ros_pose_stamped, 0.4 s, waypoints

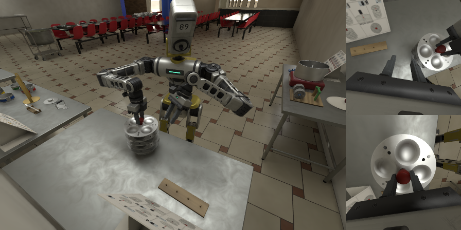R 428 -90 206, 0 0 -100, -100 4 0, 34. L 457 95 284, 44 -35 -83, -63 -78 0, 40. Base. Camera 1003 310 740, -75 -28 -60, -34 94 -1
right_pose: {position: {x: 0.4280, y: -0.0902, z: 0.2056}, orientation: {x: -0.694, y: 0.720, z: -0.001, w: 0.000}}
right_gripper: {position: 0.0340}
left_pose: {position: {x: 0.4566, y: 0.0949, z: 0.2843}, orientation: {x: 0.900, y: -0.321, z: 0.278, w: 0.096}}
left_gripper: {position: 0.0396}
base: {forward: 0.0000, left: 0.0000, turn_left: 0.000}

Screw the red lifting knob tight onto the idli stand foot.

right_pose: {position: {x: 0.4283, y: -0.0902, z: 0.2059}, orientation: {x: -0.693, y: 0.721, z: -0.001, w: 0.000}}
right_gripper: {position: 0.0470}
base: {forward: -0.0003, left: 0.0000, turn_left: 0.000}
